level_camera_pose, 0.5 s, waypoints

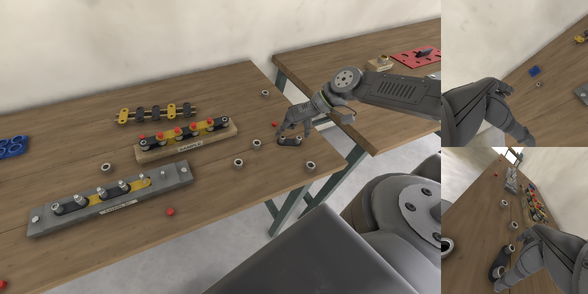R 221 486 439, 0 100 0, -100 0 5, 55, tips 13 -7 104, 13 85 105, 6 37 63, -8 34 56, -18 32 50. L -566 224 62, 0 100 0, 54 0 -84, 81, tips 13 10 103, 18 -89 104, 3 -90 105, -11 -90 102, -24 -88 86. Base. Head -33 51. Camera 526, 0 78 62, 100 0 0
R555622360500600500400500505055t500500500i500500500m500500500r500500500l500500500 L358556266500600500554500416081t500500500i500500500m500500500r500500500l500500500 B500500500 E500500

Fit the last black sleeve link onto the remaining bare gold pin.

R555626360500600500400500505055
